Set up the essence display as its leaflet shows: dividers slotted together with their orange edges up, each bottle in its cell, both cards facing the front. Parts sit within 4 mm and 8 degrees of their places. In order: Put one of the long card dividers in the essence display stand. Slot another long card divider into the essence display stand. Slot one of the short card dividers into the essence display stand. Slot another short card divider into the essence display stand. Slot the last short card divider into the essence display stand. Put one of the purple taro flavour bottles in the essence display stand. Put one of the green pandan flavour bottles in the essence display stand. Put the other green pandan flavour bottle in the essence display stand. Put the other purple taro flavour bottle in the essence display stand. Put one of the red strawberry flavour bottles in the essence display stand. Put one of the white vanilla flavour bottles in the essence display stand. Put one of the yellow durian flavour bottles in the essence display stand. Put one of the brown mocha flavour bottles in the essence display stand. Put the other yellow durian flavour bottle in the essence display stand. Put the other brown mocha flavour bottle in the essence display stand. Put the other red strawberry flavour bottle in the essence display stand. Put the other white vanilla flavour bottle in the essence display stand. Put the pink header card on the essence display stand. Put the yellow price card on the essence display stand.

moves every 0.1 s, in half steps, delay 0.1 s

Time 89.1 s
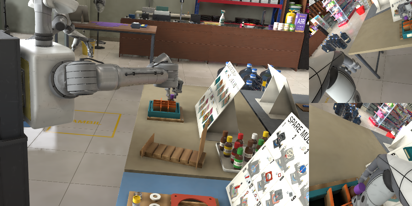C518 R533640707500600501572499569017t515527635i517574635m507547576r489545567e518584599 L403600734500600500422500438104t509510633i525388635m507387635r489387631e317605701

R500458493i499500500r500498504
R505444479m499501502
R514436461
R525436434e546462447
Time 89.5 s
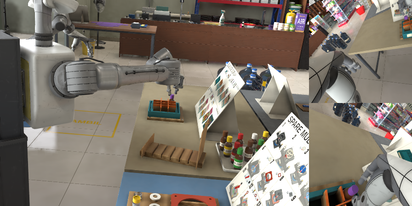C518 R534631704500600501572499569017t515527635i516575636m507547580r489543571e522579595 L403600734500600500422500438104t509510633i525388635m507387635r489387631e317605701

R535444412500502500500e555462424
R540456398
R542466392
R543470390
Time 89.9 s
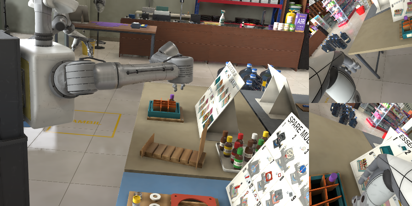C518 R542621685501600502573498569018t515527635i516575636m506547580r489543571e534573576 L403600734500600500422500438104t509510633i525388635m507387635r489387631e317605700

R544476389497502500500e540480401
R544480389
R544482389
R544486389498502503500
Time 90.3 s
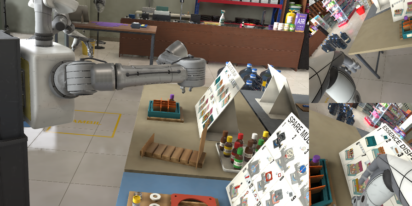C518 R550617663502600502573498568018t515527635i516575636m506547580r489543571e541570555 L403600734500600500422500438104t509510633i525388635m507387635r489387631e317605700

R544488389
R544490389499502502500e509484400
R544492389
R545494387497502500500
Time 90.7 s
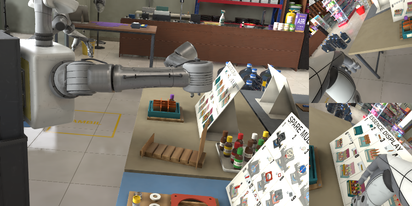C518 R559615641501600501574498567018t515527635i516575636m506547580r489543571e543567532 L403600734500600500422500438104t509510633i525388635m507387635r489387631e317605700

R545496387
R544500389499502502500
R544500389
R544500389500502500500e474480407
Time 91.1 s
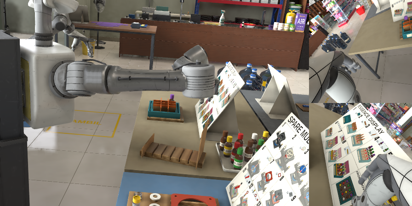C518 R568615618501600501575499566018t515527635i516575636m506547580r489543571e540565511 L403600734500600500422500438104t509510633i525388635m507387635r489387631e317605700

R544502389
R543504390499504502500
R543508390
R544510391
